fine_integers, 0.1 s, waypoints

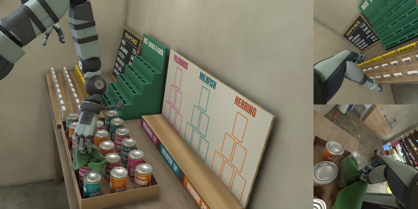R 252 -400 136, 0 0 -100, -87 -50 0, 0, tips 11 31 105, 18 42 105, 2 43 107, -10 39 103. L 539 176 307, 0 0 -100, -100 0 0, 81, tips 13 10 103, 18 -89 104, 3 -89 105, -11 -90 102. Base. Camera -260 -990 669, 75 52 -42, 61 -79 11
25229,-40036,13562,27191,-15691,-51,0,1101,3071,10468,1824,4170,10540,240,4265,10652,-1039,3861,10250,53923,17632,30679,22202,-22202,-30,8060,1263,1028,10332,1775,-8898,10428,337,-8947,10526,-1056,-9014,10208,0,0,0

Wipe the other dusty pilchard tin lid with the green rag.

25225,-39926,11596,27256,-15456,79,0,1772,6736,8355,1491,1985,9370,477,2888,9842,-1037,3926,10246,53845,17723,30698,22208,-22207,-8,8060,1261,1028,10332,1776,-8898,10428,337,-8947,10526,-1057,-9014,10208,-47,-32,-6
